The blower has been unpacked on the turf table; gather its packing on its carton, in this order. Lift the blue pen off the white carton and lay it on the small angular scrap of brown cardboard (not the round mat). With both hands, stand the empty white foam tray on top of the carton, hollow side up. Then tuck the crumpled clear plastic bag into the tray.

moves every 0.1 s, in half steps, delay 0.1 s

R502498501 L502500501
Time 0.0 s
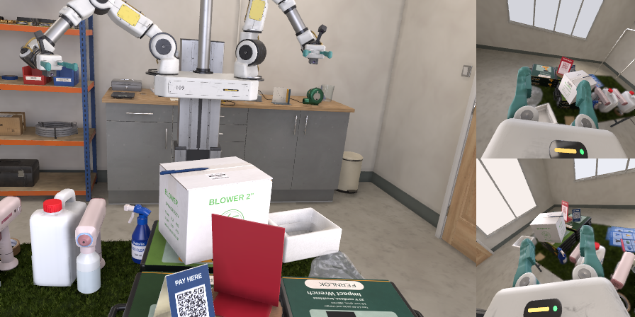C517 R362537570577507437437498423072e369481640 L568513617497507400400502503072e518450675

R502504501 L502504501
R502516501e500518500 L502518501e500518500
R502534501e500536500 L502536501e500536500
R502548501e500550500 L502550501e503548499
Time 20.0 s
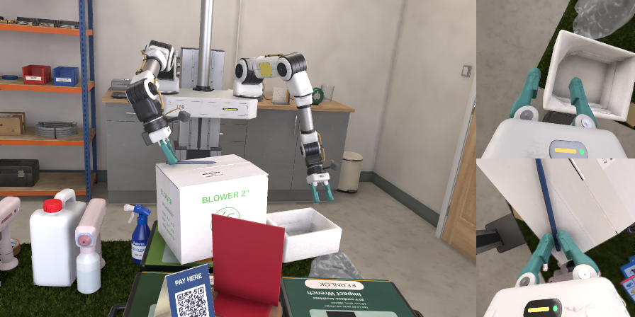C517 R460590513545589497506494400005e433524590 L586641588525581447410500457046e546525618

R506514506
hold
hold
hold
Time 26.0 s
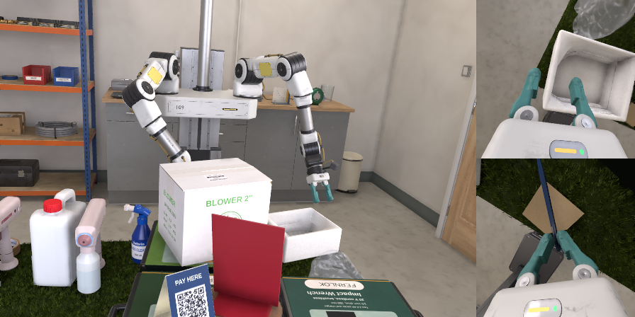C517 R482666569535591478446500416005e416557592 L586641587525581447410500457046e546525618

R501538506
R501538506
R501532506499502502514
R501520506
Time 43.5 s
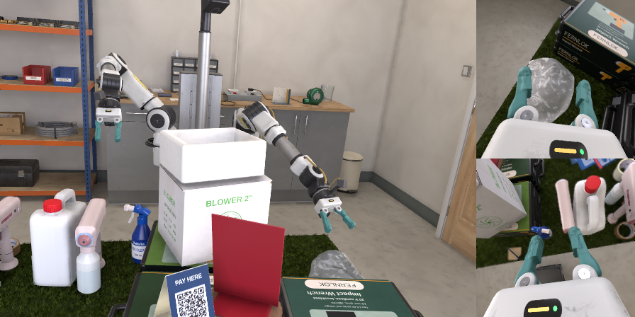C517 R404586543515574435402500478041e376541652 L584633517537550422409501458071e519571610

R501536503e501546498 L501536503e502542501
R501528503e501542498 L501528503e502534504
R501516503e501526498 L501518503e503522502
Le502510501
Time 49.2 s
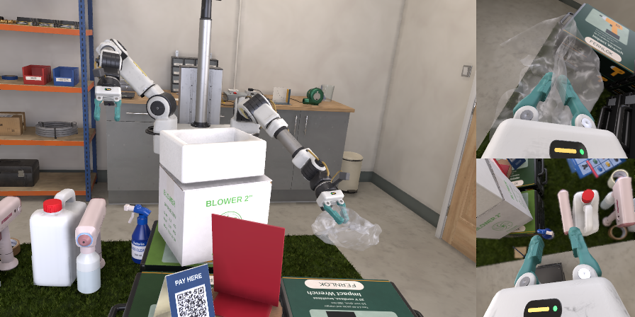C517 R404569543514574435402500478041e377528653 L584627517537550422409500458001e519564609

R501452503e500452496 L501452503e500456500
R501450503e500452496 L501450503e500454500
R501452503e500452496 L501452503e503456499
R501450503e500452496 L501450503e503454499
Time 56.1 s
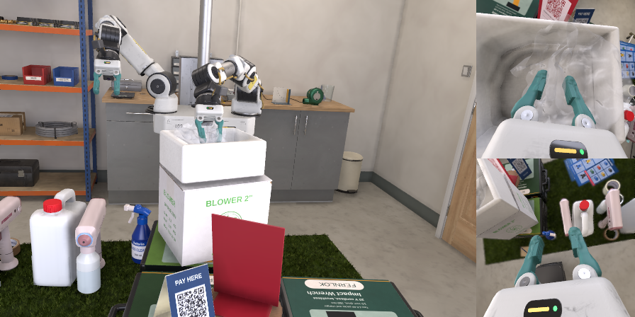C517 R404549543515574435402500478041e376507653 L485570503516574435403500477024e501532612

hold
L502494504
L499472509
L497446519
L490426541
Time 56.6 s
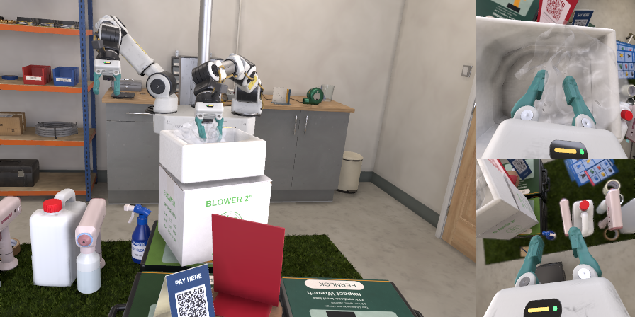C517 R404549542515574435402500478041e377507653 L485569503516574435403500477024e501532612

L487424565e512404548
L484434585e513396565
L482446595502500501500e511402573
L480458599e511420573
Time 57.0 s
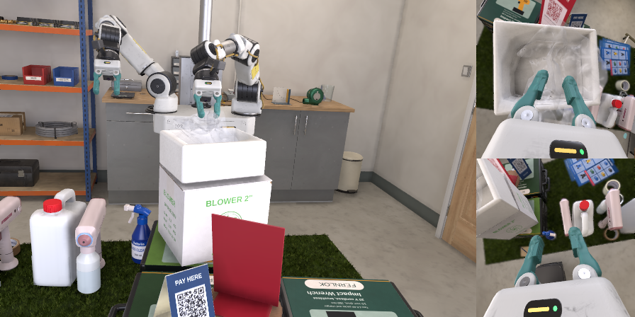C517 R404549543515574435402500478041e376507653 L482555513516574434403500477024e504515621

L481464594
L486474579
L490482557
L495490535
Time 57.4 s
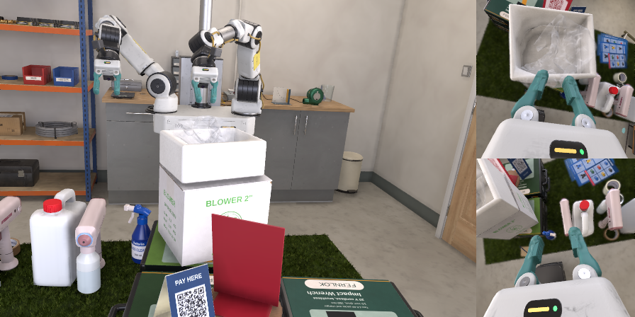C517 R404549543515574435402500478041e376507652 L478548531515574434403500477024e506501635

hold
hold
hold
hold
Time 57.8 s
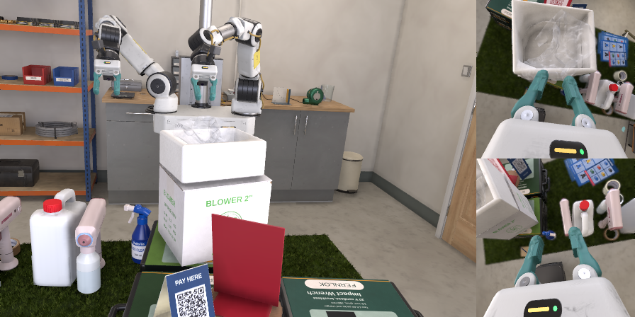C517 R404549543515574435402500478041e377507652 L477547535515574435403500477024e506499638

hold
R529498495502498501497 L531496515
R561498486502496501495 L563496528500498500500
R593498476502492501500 L594496538500496500500
R609498474502492501500 L609496545499494502500
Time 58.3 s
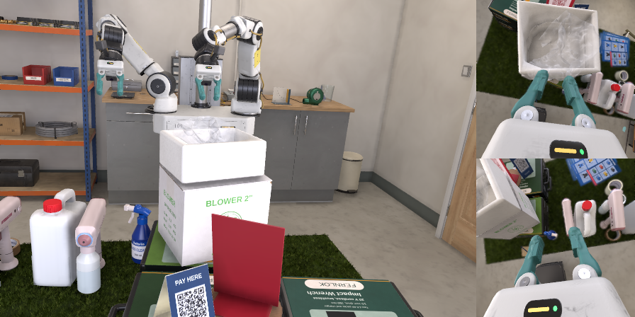C517 R407550542515575435403500477041e378505649 L480547536516574435403500477024e508497641

R613498472503492502500 L614496548500494500500
R613498472502492501495 L614496548500494500500
R613498472502492501500 L614496548502494501500
R614498470503492499497 L617496548502494501500
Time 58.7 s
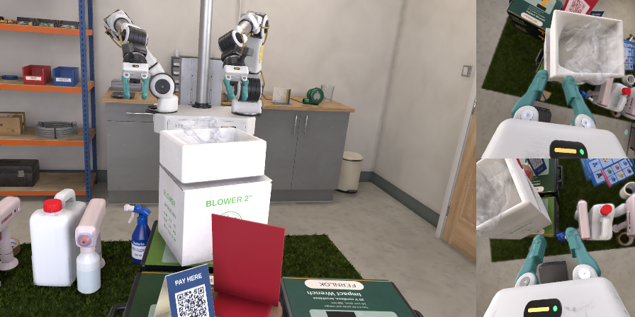C517 R430550535518577438404500472031e387501638 L503546545518574435404499473024e512491654

R614496470502492501500 L617496548
R614498470502492501500 L615496547501496498500
R613502467502492501500 L614494548501494498500
R608508464502492501497 L606494546500494500500
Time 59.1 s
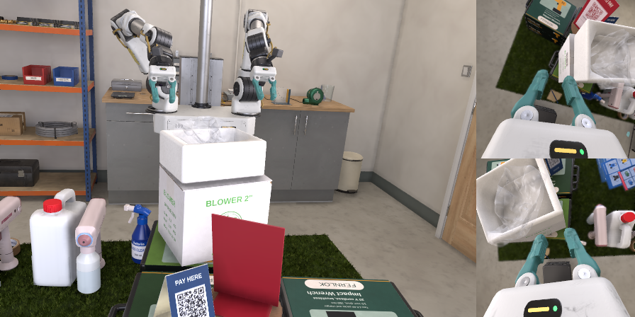C517 R449550529520578441406500467028e398502624 L522546553519574435404499471024e513488664

R592518459500494500500 L585496537
R577526457 L561498527500496500500
R566538452500498500500 L537498516
R562550447e564550441 L518498509
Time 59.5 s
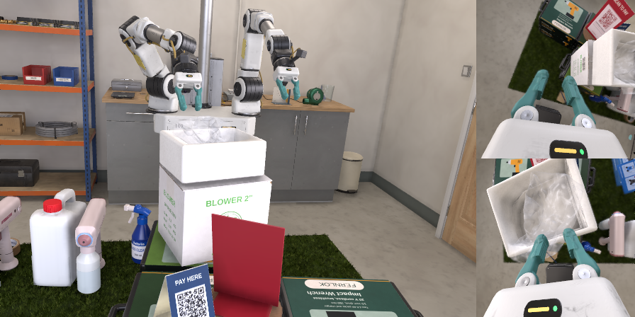C517 R471554520522579443407500463025e409508610 L543545561521574436405499468024e512488668

R551562449504500500500e565554446
R534566462508500503500
R520562472511500505500
R515548472e547546471
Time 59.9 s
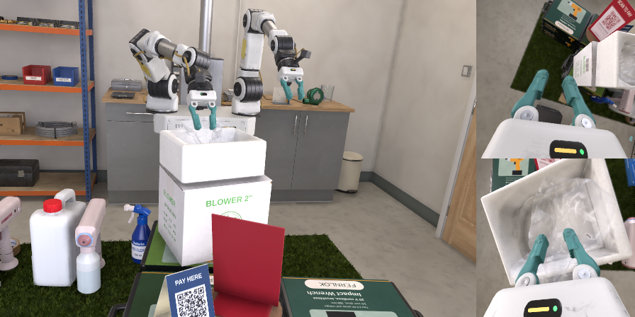C517 R480563511522581446407500462025e420518600 L545545562522574436406499467024e512488668

R518538469505500503500
R516534470503500502500
R511538479505500503500
R505540489510500504500e541536491
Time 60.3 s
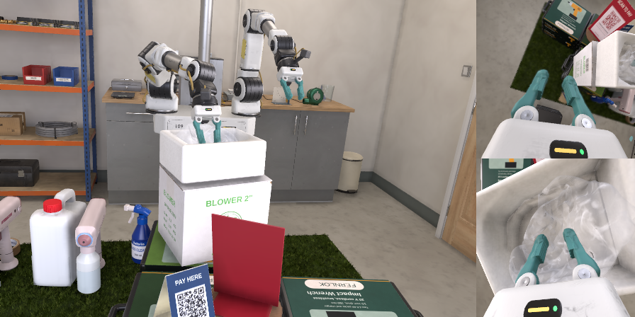C517 R484573504520585451408500462025e429527595 L545545562522574436406499467024e512488669

R499534497510500504500e540522497
hold
R498504503
hold
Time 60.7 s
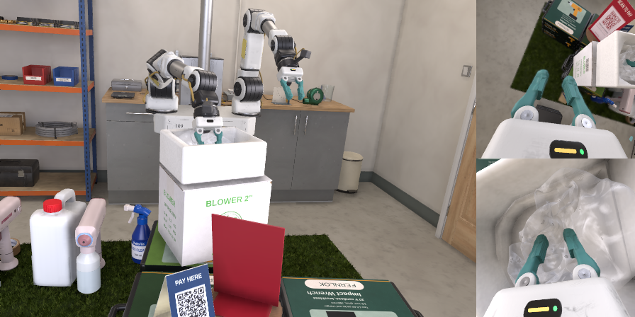C517 R485580502518588456408500462025e436532594 L545546562522574436406499467024e512488668

hold
hold
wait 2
R496500502
hold
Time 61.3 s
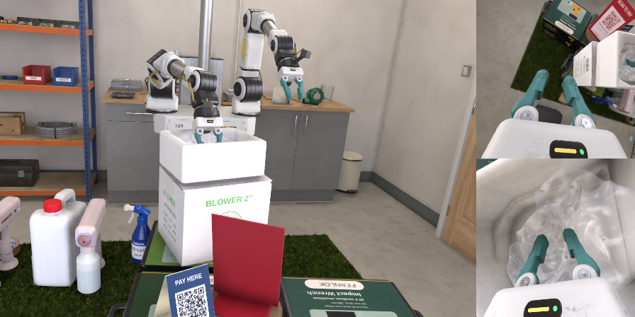C517 R485580503518588455408500462025e436532594 L545545562522574436406499467024e512488668

hold
hold
R499494502
R500472504492500497500
R497448508487500494500
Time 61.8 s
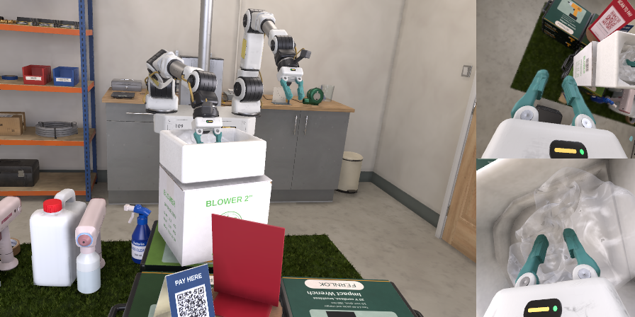C517 R485580502519588455408500462025e435532594 L545545562522574436406499467024e512488668

R491420518483500494500
R483406527485500493508
R475406543487500494500
R467418560490500496524
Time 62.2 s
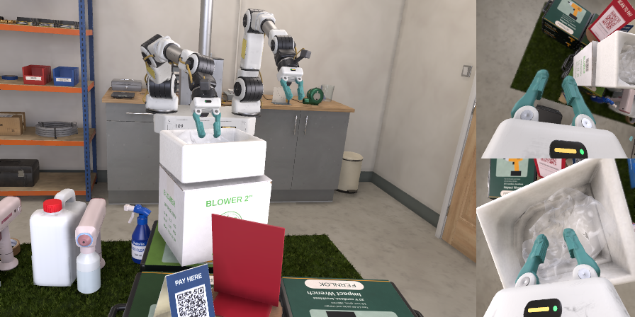C517 R483564506522581446407500462025e429520599 L545545562522574436406499467024e512488668

R459440576494500498500
R452460590498500499517 L499498502500500500540
R449472596 L499498502500500500540
R451476592503500499510 L499498502500500500540
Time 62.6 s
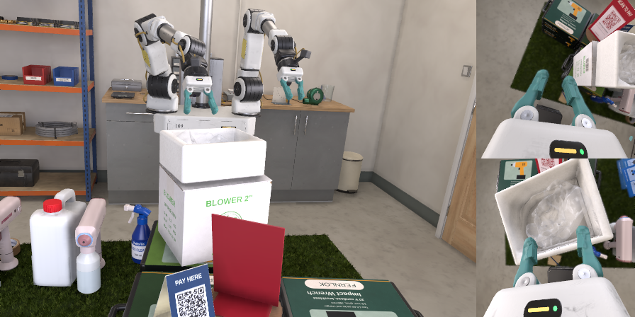C517 R476554518523578442407500462062e420503613 L545545562522574437406499467024e512488668

R459480576 L501498503498500499540
R470486555 L501498503498500499539
R485494531
hold
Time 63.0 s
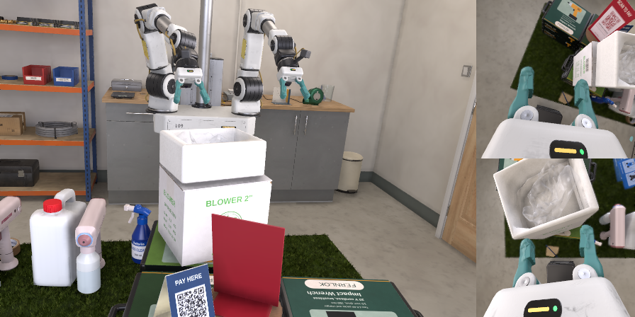C517 R468550534523578443407500462072e416494629 L545545562522574436406499467071e513488668

hold
hold
hold
R498496503
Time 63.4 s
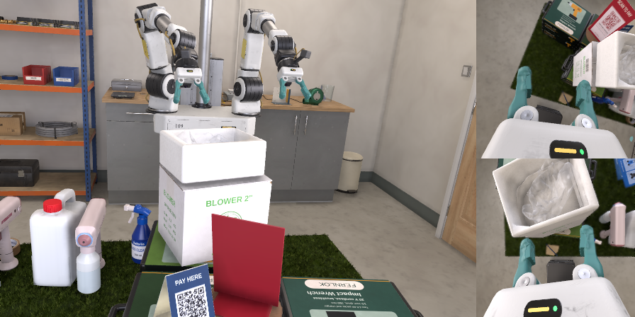C517 R468551534523579443407500462072e416493630 L545546562522574436406500467072e513488668

hold
hold
hold
hold
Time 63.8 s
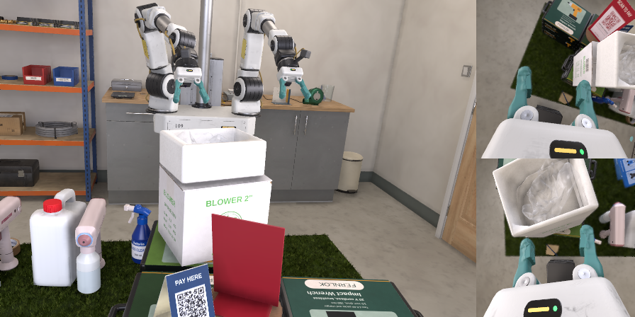C517 R468550534523579443407500462072e416493630 L545545562522574436406500467072e512488668

hold
hold
hold
hold
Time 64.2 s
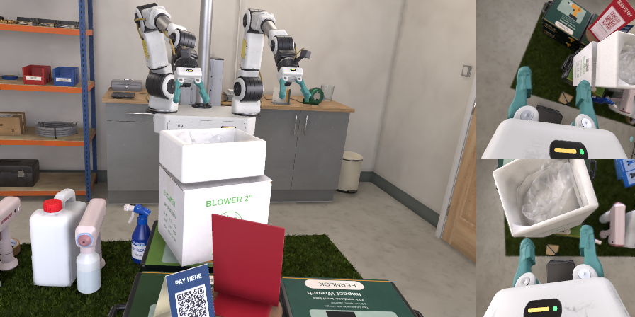C517 R468550534523579443407500462072e416493630 L545545562522574436406500467072e512488668

hold
hold
hold
hold
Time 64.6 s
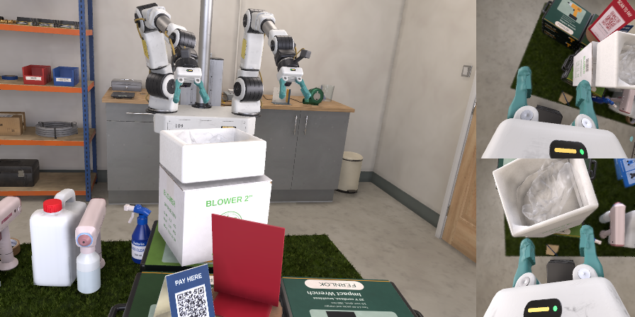C517 R468550534523579443407500462072e416493630 L545545562522574436406500467072e512488668

done
